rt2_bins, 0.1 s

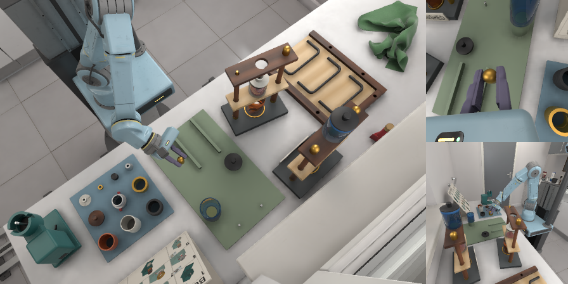R 534 26 131, 74 32 -59, 39 -92 0, 20. Base. Camera 853 -21 1055, -31 18 -93, 61 79 -5

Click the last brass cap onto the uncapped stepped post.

0 125 141 141 128 128 138 255 128 128 128
